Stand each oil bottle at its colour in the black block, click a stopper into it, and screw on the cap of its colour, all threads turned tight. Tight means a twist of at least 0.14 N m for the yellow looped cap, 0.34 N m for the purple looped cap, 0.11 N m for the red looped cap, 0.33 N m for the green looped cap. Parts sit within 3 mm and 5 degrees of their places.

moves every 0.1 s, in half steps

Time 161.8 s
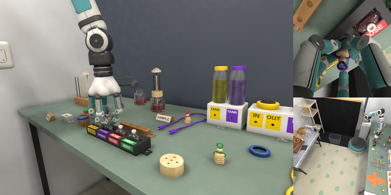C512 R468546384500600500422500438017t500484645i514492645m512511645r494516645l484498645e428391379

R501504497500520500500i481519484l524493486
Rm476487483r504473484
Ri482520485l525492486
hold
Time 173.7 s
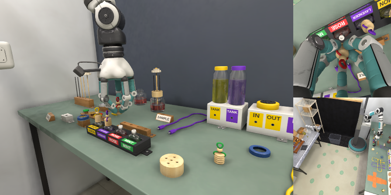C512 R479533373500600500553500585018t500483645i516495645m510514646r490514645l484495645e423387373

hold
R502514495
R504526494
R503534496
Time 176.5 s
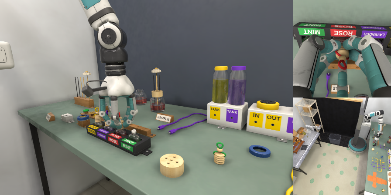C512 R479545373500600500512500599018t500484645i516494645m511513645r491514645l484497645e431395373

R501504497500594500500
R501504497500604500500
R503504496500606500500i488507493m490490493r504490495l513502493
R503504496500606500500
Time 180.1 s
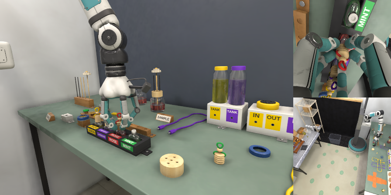C512 R480546373500600500401500484028t500479645i520494645m513518646r487518646l479495645e431395373

Rt500498501i502499501l498498501
R501500497t500498501i502499501
R501496497500498500500t500498501i502499501
R501490497500482500500r500501500
R501486497500460500500
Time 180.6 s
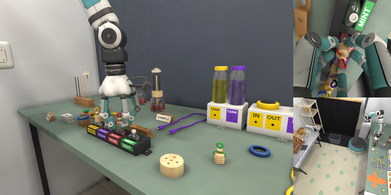C512 R480544373500600499402500479031t500477646i522493646m514519646r486519646l478493646e431394373

R501488497502430499500
R500490496500406500500
R500496496500398500500
R501500497501396502500
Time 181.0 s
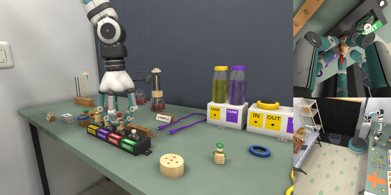C512 R480542373501600500434500425031t500476646i522493646m514519646r486519646l478493646e429392373

R501502497501394502500l499500500
R501502497500394500500
R500502496500394500500
R498502496500394500500
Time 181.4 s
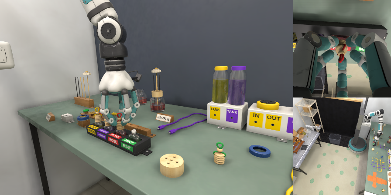C512 R480542373500600499507499400031t500476646i522493646m514519646r486519646l477493646e429392373

R501502497502394499500
R501502497501396502500
R501502497501396502500
R501504497500394500500
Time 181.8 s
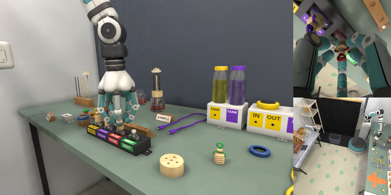C512 R480542373500600500575500434031t500476646i522493646m514519646r486519646l477493646e429392373

R501502497500394500500
R501502497500394500500
R501502497500394500500
R500502496500396500500
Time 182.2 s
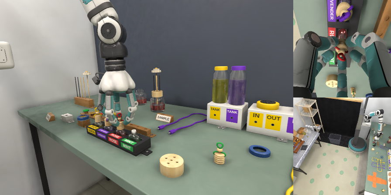C512 R480542373500600500600500508031t500476646i522493646m514519646r486519646l477493646e429392373

R501502497501396502500
R501502497501394502500
R501502497500394500500
R501502497500394500500
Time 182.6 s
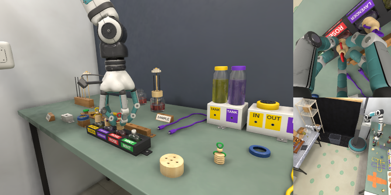C512 R480542373500600500565500576031t500476646i522493646m514519646r486519646l477493646e429392373

R499502498500394500500
R501504497502394499500
R500502496502396499500
R500502496500396500500
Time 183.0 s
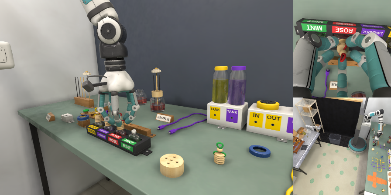C512 R480542373500600500492500600031t500476646i522493646m514519646r486519646l477493646e429392373

R499504498500394500500
R499506498500394500500
R501510497500410500500
R501514497500434500500
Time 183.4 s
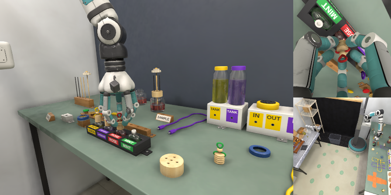C512 R480543373500600500426500568031t500476646i522493646m514519646r486519646l477493646e430393373

R501516497500462500500
R500516496500484500500
R500512496
R501506497
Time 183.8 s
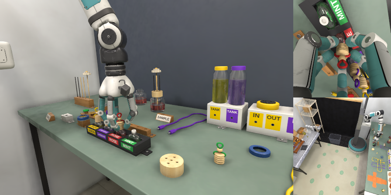C512 R479545373500600500415500553031t500476646i522493646m514519646r486519646l477493646e431395373

hold
R501502497
hold
Rt500504500i497501500m498498500r502497500l503501500
Rt500505500i496501500m498497500r502496500l504501500
Rt500505500i496501500r502496500l504501500
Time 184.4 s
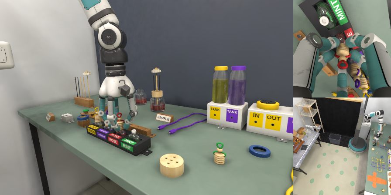C512 R480545373500600500416500553027t500479647i521494646m513517646r487517646l479493646e431395373

Rt500505500i495501500m498497500r503496500l504501500
Rt500503500i496501500m498497500r503497500l504501500
Rt500502499i497501499m498498499r502498499l503501499
Rt500508495i488504493m493490493r508489492l512504493
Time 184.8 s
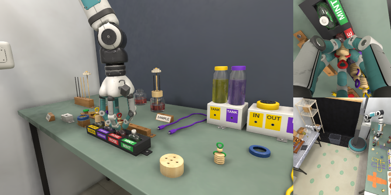C512 R480545373500600500416500554021t500483647i517494647m511515647r489515647l483494647e431395373

Rt500515491i480506486m488483487r513483486l519506487
Rt500515491i480506486m488483487r513483486l519506487
Rt500516490i479507485m487482486r514481485l520507486
Ri478507485m486482486
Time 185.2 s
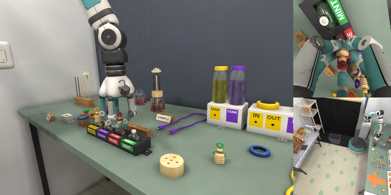C512 R480545373500600500416500554017t500485645i515495645m510514645r490513645l485495645e431395373

hold
Rl520506486
R501502497500516500500
R501502497500540500500
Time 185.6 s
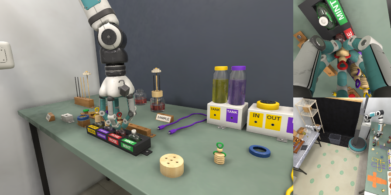C512 R480545373500600499418500557017t500485645i515495645m510514645r490513645l485495644e431395373

R501502497500568500500
R501502497500590500500
R501502497502602499500
R501502497502608499500
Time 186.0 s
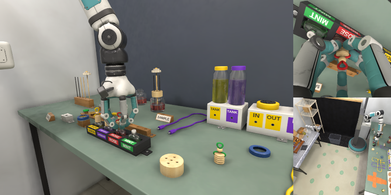C512 R480545373500600500466500594017t500485645i515495645m510514645r490513645l485495644e431395373

R501502497500608500500
R501502497500608500500
R501502497500608500500
R503502496500608500500
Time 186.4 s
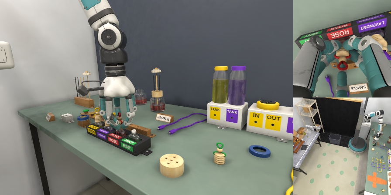C512 R479546373500600500545500589017t500485645i515495645m510514645r490513645l485495644e431395373

R503502496500606500500
R503502496502606499500
R503502496502608499500
R503502496500608500500t500516490i479508485r513480485l520506487
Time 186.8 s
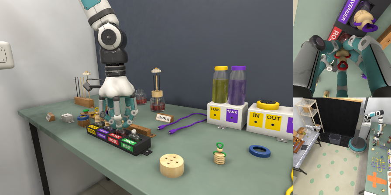C512 R479546373500600500595500530017t500485645i515495645m510513645r490513645l485495644e431395373

R503504496500608500500
R501504497500608500500
R501504497499608498500
R503502496499608498500
